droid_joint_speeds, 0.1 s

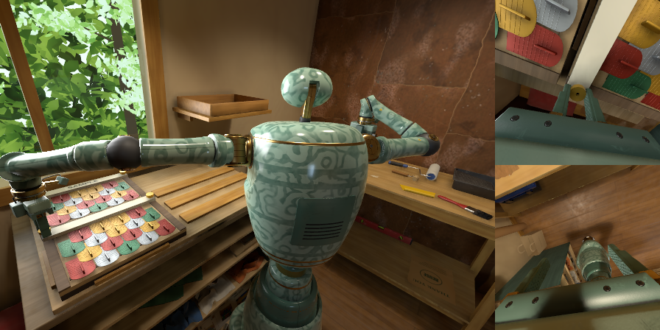R joints 154 91 -117 121 -136 149 -147, 337 -431 241, 0 1 -100, -86 -50 -1, 110. L joints 79 113 -103 41 -88 91 -146, 26 822 80, -2 0 -100, -69 -72 1, 26. Torso joints 288. Base. Camera -611 336 567, 90 -19 -40, -18 -98 6

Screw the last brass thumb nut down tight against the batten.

[0.00, 0.00, 0.00, 0.00, -0.01, 0.01, -0.01, 0.00, 0.01, 0.08, 0.03, 0.13, 0.00, -0.09, 0.16, 0.63, 0.000, 0.000, 0.000, 0.00]
